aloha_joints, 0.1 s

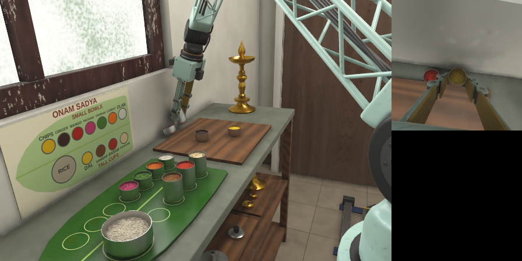R joints 44 50 78 19 40 -57, 805 -643 75, 31 -1 -95, 0 -100 1, 51. Torso joints 27. Base. Camera 147 457 456, 44 -83 -34, -89 -45 -5
[0.762, 0.880, 1.360, 0.328, 0.692, -0.997, 0.29, 0.027, 0.000, 0.000, 0.000]

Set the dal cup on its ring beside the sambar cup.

[0.765, 0.852, 1.350, 0.313, 0.733, -0.981, 0.23, 0.027, 0.000, 0.000, 0.000]
